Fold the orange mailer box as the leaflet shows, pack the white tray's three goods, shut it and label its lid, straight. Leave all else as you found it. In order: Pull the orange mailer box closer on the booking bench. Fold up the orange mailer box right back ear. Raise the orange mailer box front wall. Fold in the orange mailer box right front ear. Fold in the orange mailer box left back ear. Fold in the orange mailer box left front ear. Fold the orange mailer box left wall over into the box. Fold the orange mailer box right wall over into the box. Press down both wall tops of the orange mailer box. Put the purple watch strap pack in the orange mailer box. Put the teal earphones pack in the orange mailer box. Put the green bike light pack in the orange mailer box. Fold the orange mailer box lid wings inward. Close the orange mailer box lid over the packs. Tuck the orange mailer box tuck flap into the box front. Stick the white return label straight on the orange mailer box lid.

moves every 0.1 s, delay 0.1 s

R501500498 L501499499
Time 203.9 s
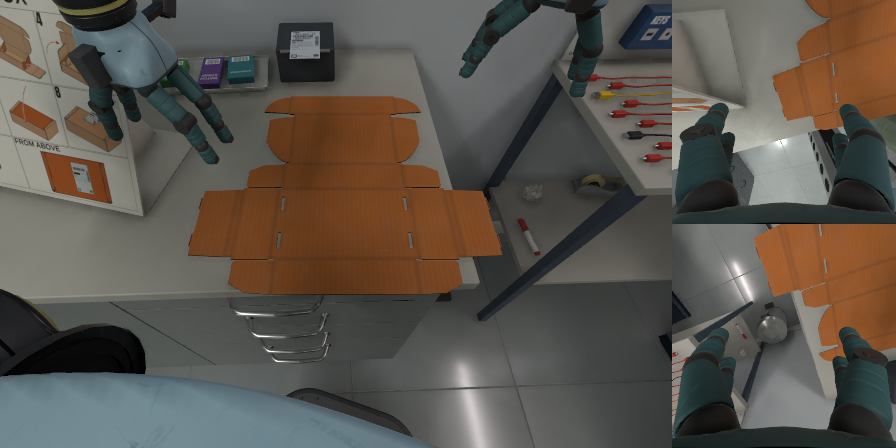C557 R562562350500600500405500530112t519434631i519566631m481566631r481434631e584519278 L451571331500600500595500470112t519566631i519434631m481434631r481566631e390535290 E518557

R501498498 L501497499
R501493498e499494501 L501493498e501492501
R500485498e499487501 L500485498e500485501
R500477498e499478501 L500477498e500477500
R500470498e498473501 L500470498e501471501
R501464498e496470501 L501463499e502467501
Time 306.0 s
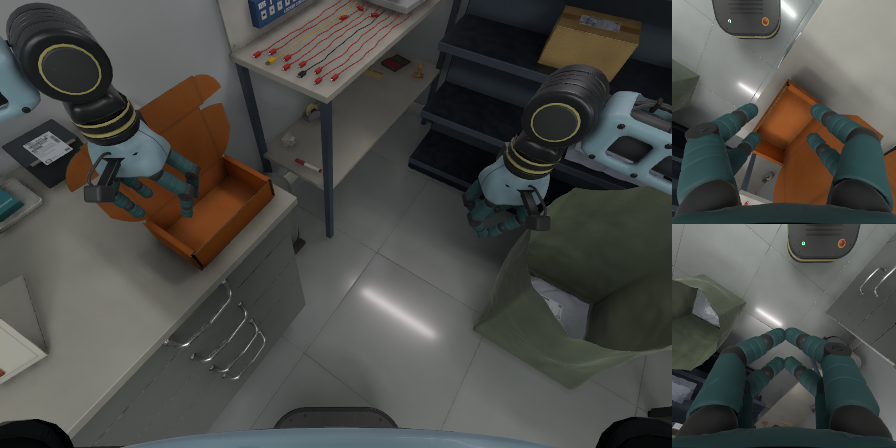C556 R564613328500600500400500499000t519495630i519508631m481507631r481494630e620559280 L439598327500600500400500499054t519535631i519465631m481465631r481535631e385544271 E500556

B485540419
B485538423
B486536426
Rt500501499 B487534430
B488533434
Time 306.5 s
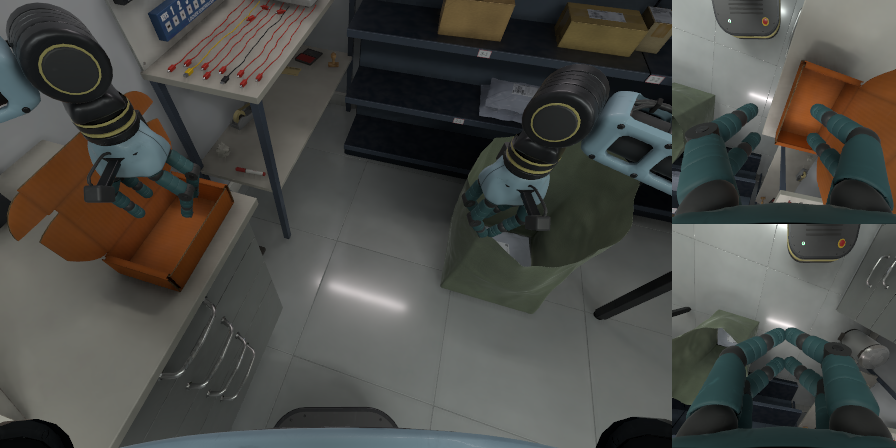C556 R564613328500600500400500499000t519495630i519508631m481507631r481494630e620559280 L439598327500600500400500499054t519535631i519465631m481465631r481535631e385544272 E500556

B488530439
Rt500501500 B489527445
B490524450
B491522456
B492519462
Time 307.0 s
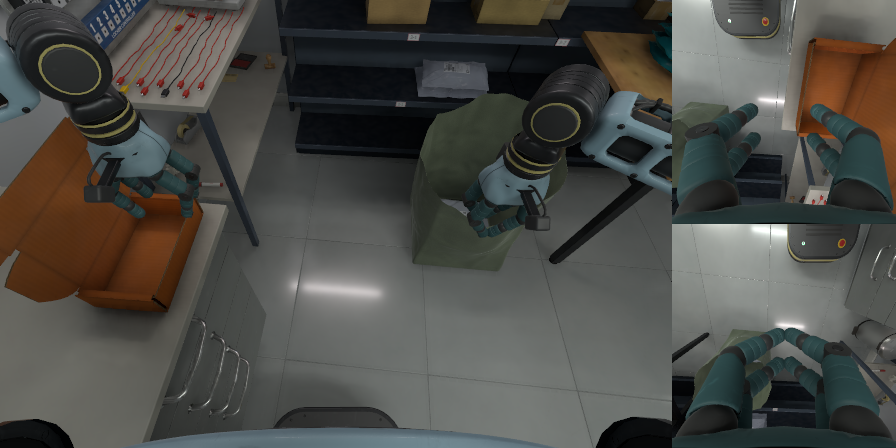C556 R564613328500600500400500499000t519494630i519508631m481507631r481494630e620559278 L439598327500600500400500499054t519535631i519465631m481465631r481535631e385544272 E500556

B493515469
B495512475
B496509482
B498505489
hold
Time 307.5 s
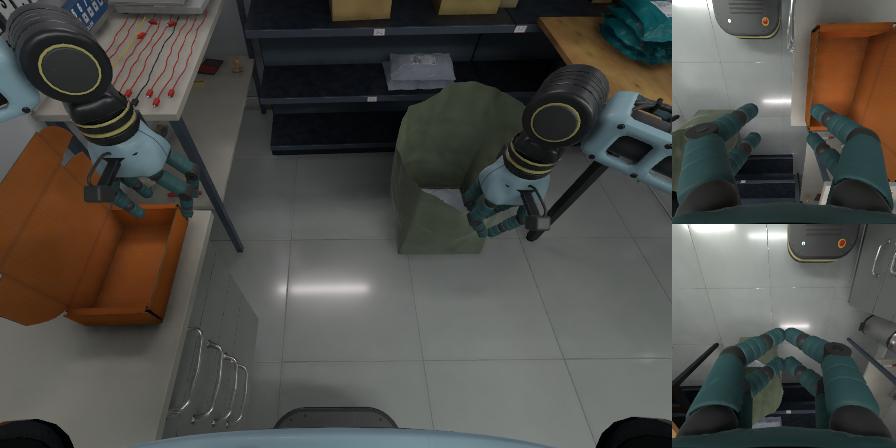C556 R564613328500600500400500499000t519494630i519508631m481507631r481494630e620559276 L439598327500600500400500499054t519535631i519465631m481465631r481535631e385544273 E500556

hold
hold
Rt500502499
hold
hold
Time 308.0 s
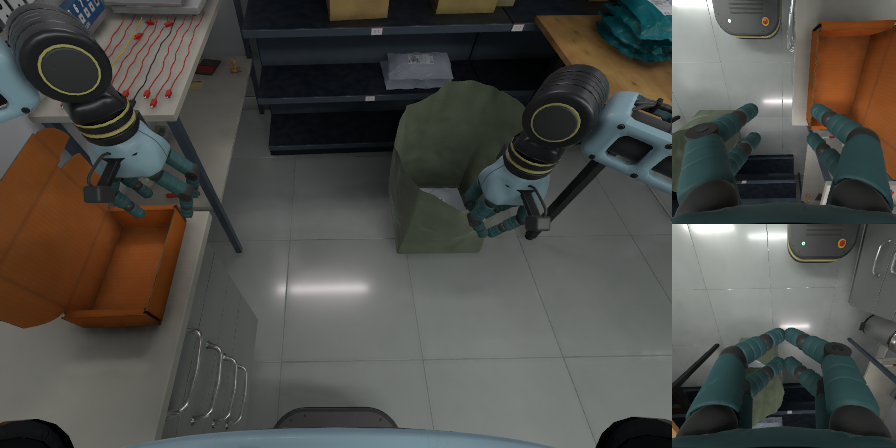C556 R564613328500600500400500499000t519495630i519508631m481507631r481494630e620559275 L439598327500600500400500499054t519535631i519465631m481465631r481535631e384544273 E500556

hold
hold
E503499
E518497
E544493
E577488
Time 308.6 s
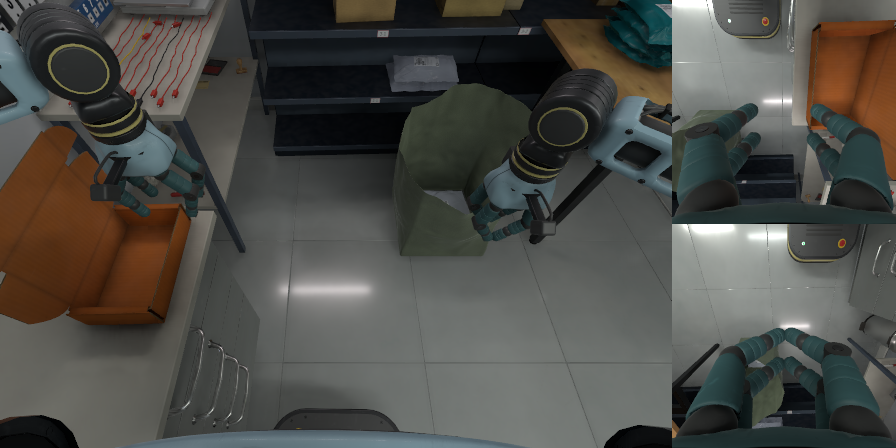C556 R567613325500600500400500502000t519495630i519508631m481507631r481494630e621559271 L443598329500600500400500503054t519535631i519465631m481465631r481535631e386544278 E502556

E609484
E634480
E649478
E652477
E644479
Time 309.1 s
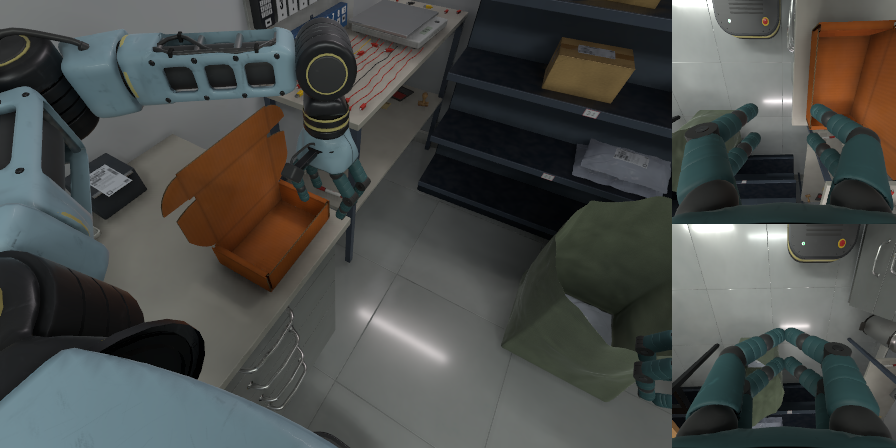C551 R608614270500600500420500560000t519495630i519508631m481507631r481494630e620561194 L509600345500600500420500561054t519535631i519465631m481465631r481535631e432546336 E538551

E625482
E596486
E560491
hold
hold
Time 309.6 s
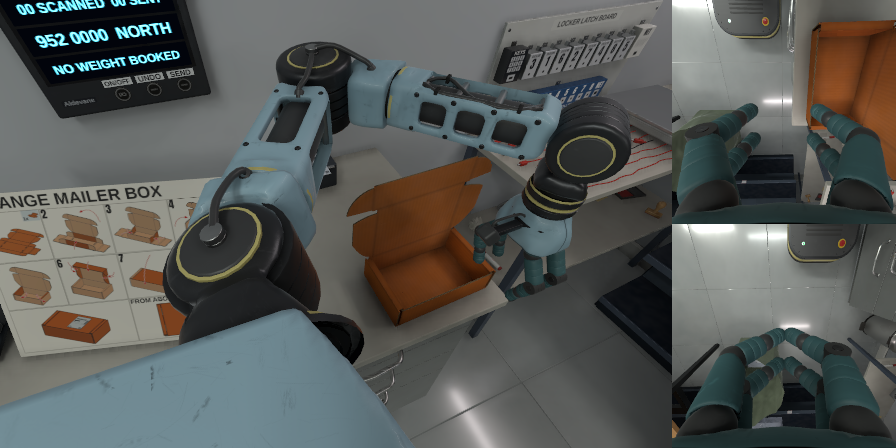C546 R611616208500600500464500593000t519495630i519508631m481507631r481494630e581562137 L567601324500600500465500594054t519535631i519465631m481465631r481535631e497547357 E570546

hold
hold
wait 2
L484488514500494500500
Rt500501500 L469477528501487500500
L456467540501482499500
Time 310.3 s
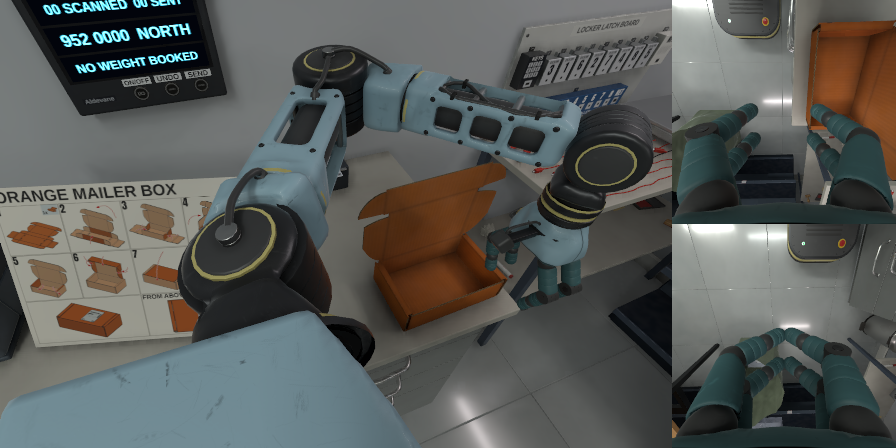C546 R610616205500600500466500594000t519495630i519508631m481507631r481494630e578562135 L568601323500600500466500594054t519535631i519465631m481465631r481535631e499547357 E571546

L450464545501480499500
L448463546501479500500
Rr500503499 L448463546501478501500
L449462546501478501500
L449464546501479501500
